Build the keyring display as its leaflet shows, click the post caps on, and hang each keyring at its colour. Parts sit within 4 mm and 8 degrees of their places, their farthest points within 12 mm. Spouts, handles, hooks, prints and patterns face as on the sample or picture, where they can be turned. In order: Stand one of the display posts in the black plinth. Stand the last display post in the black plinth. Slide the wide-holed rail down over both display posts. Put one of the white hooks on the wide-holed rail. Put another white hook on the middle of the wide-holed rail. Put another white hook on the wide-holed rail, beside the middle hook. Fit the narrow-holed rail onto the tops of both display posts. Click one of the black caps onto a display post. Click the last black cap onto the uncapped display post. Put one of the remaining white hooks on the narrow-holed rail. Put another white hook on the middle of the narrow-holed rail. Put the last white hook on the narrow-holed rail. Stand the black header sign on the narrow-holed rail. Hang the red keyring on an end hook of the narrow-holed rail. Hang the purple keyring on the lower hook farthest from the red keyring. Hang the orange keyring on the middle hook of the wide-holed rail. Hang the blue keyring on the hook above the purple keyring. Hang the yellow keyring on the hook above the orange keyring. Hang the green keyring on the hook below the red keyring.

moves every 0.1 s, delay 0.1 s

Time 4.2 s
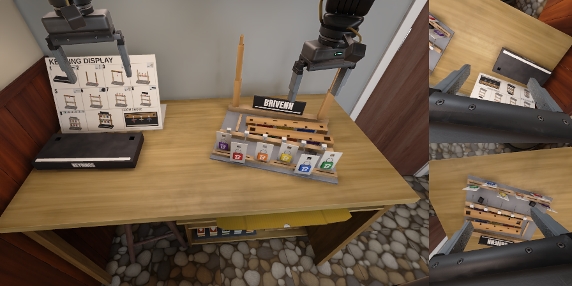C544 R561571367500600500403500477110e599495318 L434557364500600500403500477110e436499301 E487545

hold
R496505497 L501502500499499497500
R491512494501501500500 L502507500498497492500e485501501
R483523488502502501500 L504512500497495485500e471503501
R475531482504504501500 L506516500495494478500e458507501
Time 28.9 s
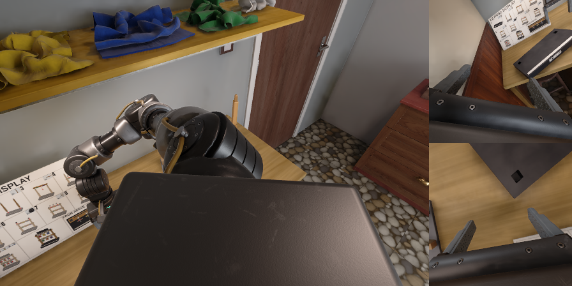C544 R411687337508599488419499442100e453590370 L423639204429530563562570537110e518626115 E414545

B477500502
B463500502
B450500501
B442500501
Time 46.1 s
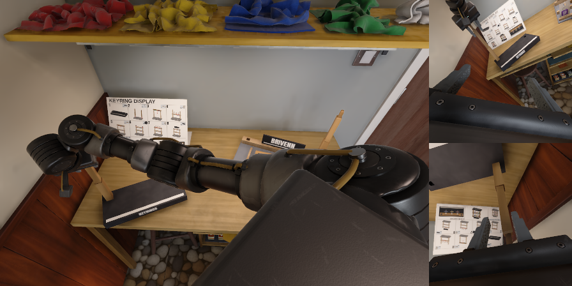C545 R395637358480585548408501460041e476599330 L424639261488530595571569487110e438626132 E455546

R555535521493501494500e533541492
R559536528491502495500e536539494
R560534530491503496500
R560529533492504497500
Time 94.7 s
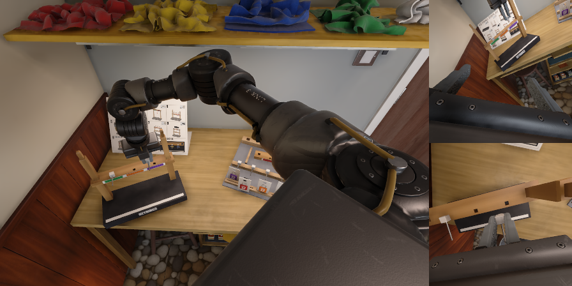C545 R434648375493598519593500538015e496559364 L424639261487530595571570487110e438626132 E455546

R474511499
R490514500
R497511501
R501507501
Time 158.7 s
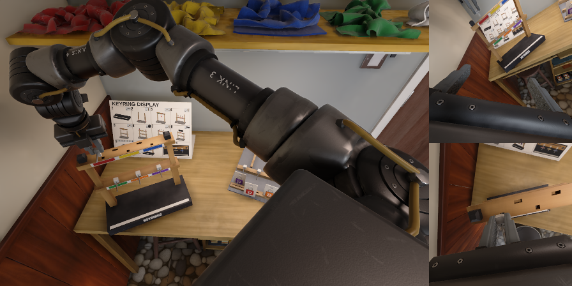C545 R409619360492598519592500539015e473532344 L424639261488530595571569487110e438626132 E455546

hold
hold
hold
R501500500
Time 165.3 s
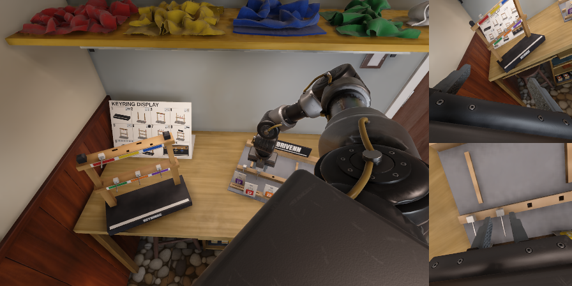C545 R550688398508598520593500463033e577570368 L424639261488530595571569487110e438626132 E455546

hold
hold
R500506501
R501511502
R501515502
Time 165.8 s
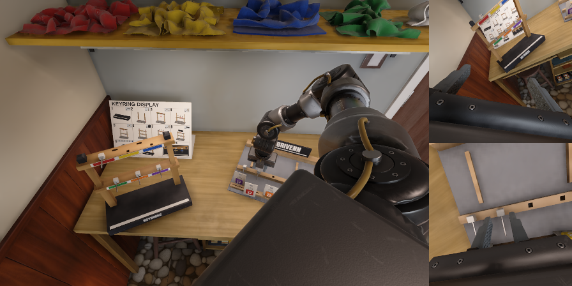C545 R550689398508598520593500464033e577570368 L424639261488530595571570487110e438626132 E455546

R501515503
R500515503
R501513503
R501509502
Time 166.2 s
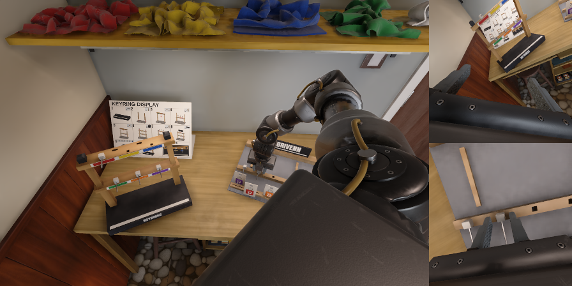C545 R551695399508598520593500463033e574574368 L424639261488530595571569487110e438626132 E455546

hold
hold
R500499499499500500467
hold
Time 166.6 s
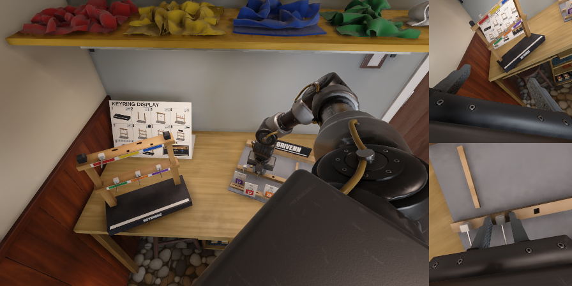C545 R551697400508598520593500464033e573575368 L424639261488530595571569487110e438626132 E455546

hold
R500500500
hold
hold
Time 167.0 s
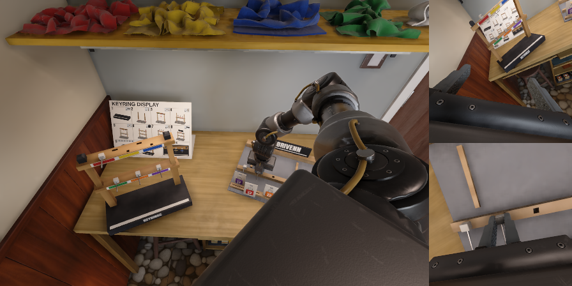C545 R551697399508598519593499464015e573575368 L424639261488530595571569487110e438626132 E455546

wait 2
R500490500
R499478500
R494465498501499501500
R487457494500497501500
R476449490500495502500
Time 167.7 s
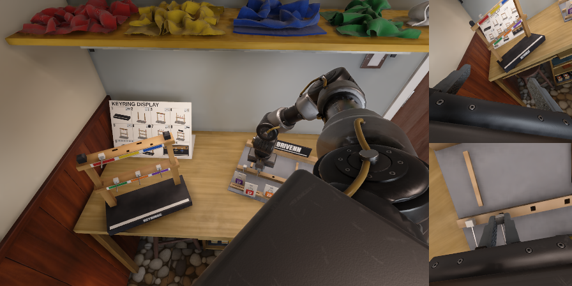C545 R550690399507598519593500464015e577571368 L424639261488530595571569487110e438626132 E455546

R466443487500493502500e512473499
R459440485500492503500e508475500
R457440484500490504500e504476501
R455441482499489505500
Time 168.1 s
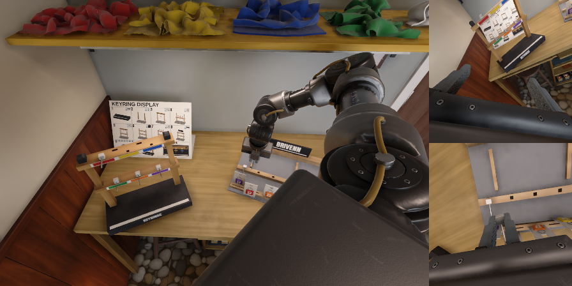C545 R539669395503598520596503472015e582561367 L424639261488530595571570487110e438626132 E455546

R455441482500489506500
R455441482500488506500
R455440482500487505500
R455440482501487504500
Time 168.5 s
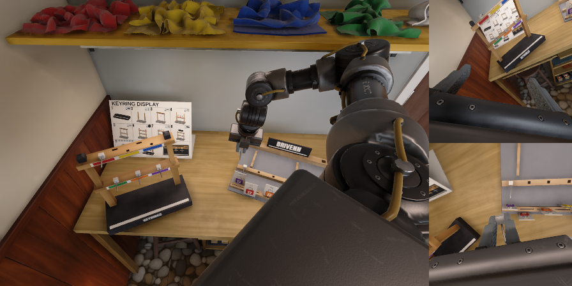C545 R522646388492598520598511486015e582553368 L424638261488530595571570487110e438626132 E455546

R455440483501487503500e476474509
R452442483501487501500e464462511
R449446483501487500500e454451510
R443454483502487498500e442446508
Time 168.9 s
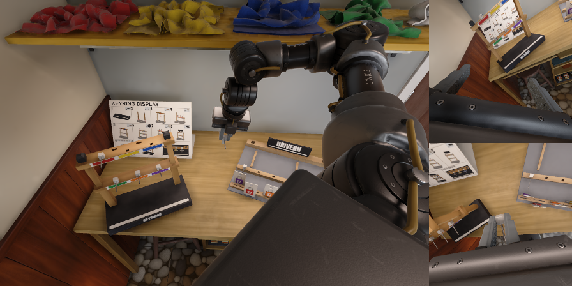C545 R505623381485597520599515504015e574543371 L424638261488530595571570487110e438626132 E455546

R438464484502487497500e432447503
R432476486502488496500e424458500
R428485488501488495500e419470496
R427495489501489495500
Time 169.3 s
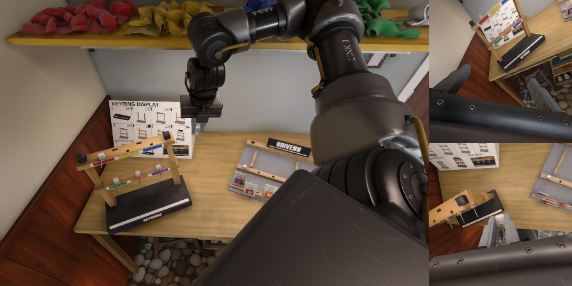C545 R482609375485597520597511520015e549524373 L424639261487530595571570487110e438626132 E455546

R427501490501490495500
R427506490501491495500
R428509491501492496500
R432513491501494497500
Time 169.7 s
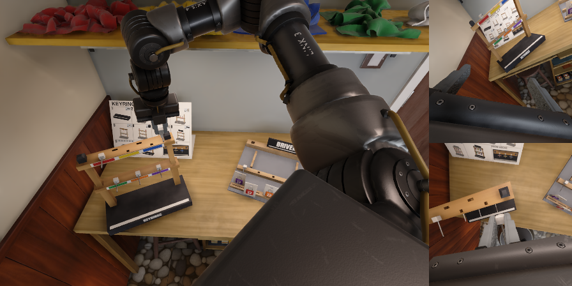C545 R454608371490598519594503534015e518521368 L424639261487530595571570487110e438626132 E455546

R439516493
R456518495500498499500
R473518498
R488516500
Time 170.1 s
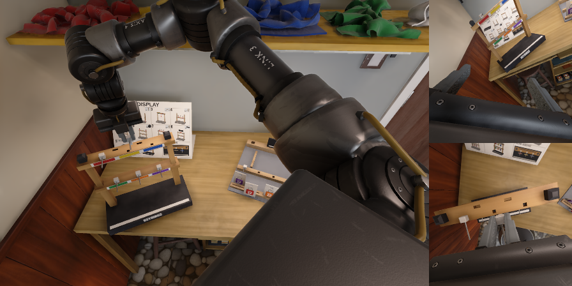C545 R431614368492598519592500539015e494526359 L424639261488530595571569487110e439626132 E455546

R497512501e495505498
R501507501
hold
hold
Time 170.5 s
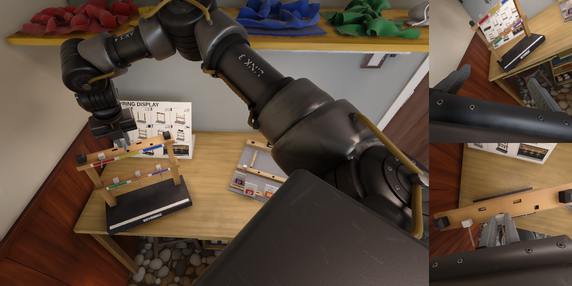C545 R428619367492598519592500540015e490529357 L424639261488530595571570487110e438626132 E455546

hold
R501502500
R501505500
R501507500
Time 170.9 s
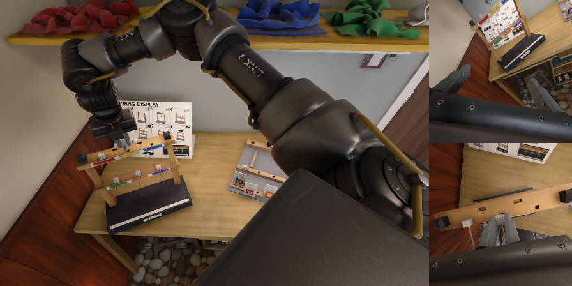C545 R428619367492598519592500540015e490529358 L424639261488530595571569487110e438626132 E455546

R500506500
R500506500
R500506500
R500507500
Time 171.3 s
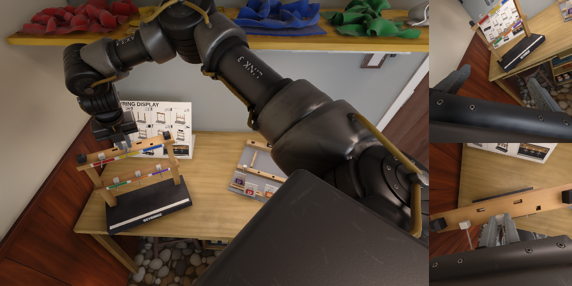C545 R428621367492598519592500539015e489530358 L424639261488530595571570487110e438626132 E455546

R500508500
R500509500
R500510500
R500510500
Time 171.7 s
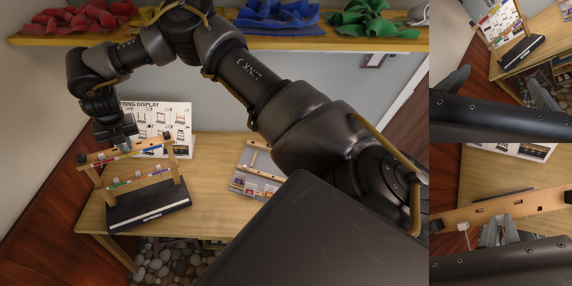C545 R428623368492598519592500539015e489532358 L424639261488530595571570487110e438626132 E455546

R500508500
hold
hold
R500503500
